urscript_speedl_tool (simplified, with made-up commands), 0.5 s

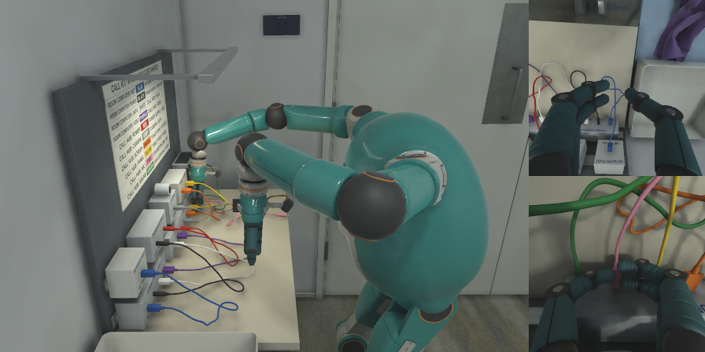R -250 649 1344, -5 100 0, 6 0 -100, 3, tips 0 -11 131, 12 8 132, -12 10 132. L -32 485 746, -4 100 0, -1 0 -100, 21, tips 0 20 145, 12 -18 146, -12 -18 147. Base. Camera 682, 0 38 93, 100 1 0

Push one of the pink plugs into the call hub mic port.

right: speedl(in_tool([-0.002, 0.000, 0.002, 0.00, 0.00, 0.00]), a=5)
right: rq_move(255)
right: set_thumb([0.000, 0.001, -0.002])
right: set_index([0.000, 0.000, 0.000])
right: set_middle([0.000, 0.000, 0.000])
left: speedl(in_tool([0.000, 0.000, 0.000, 0.00, 0.00, 0.00]), a=5)
left: rq_move(213)
left: set_thumb([0.000, 0.000, 0.000])
left: set_index([0.000, 0.000, 0.000])
left: set_middle([0.000, 0.000, 0.000])
set_base([0.000, 0.000, 0.000])
